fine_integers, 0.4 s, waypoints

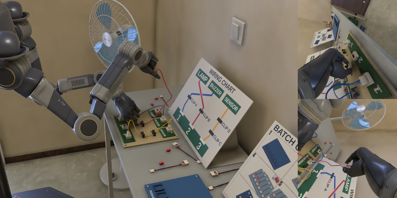R 614 -63 239, 70 -1 -71, 1 100 0, 2, tips 15 36 125, 16 61 126, 7 45 65, -10 43 57, -21 41 52. L 522 -68 27, 60 -1 -80, 1 100 0, 3, tips 15 -34 125, 15 -60 126, 7 -44 64, -10 -42 57, -21 -41 52. Base. Camera 210 -1248 814, 26 84 -48, 96 -30 1
61440,-6305,23883,119,23626,-27,237,1500,3560,12488,1554,6114,12588,655,4481,6464,-1020,4259,5712,-2144,4087,5213,52166,-6773,2731,127,25037,-73,267,1507,-3438,12465,1544,-5986,12625,679,-4424,6442,-986,-4227,5729,-2129,-4141,5189,0,0,0

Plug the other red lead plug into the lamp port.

61627,-4363,18627,103,24230,-84,0,1599,4400,12270,1709,5263,12367,651,4488,6486,-1031,4273,5700,-2145,4129,5182,47010,-5424,4368,85,25099,-55,0,1613,-4277,12242,1656,-5129,12374,675,-4428,6460,-998,-4222,5721,-2129,-4168,5172,-1,-9,-2
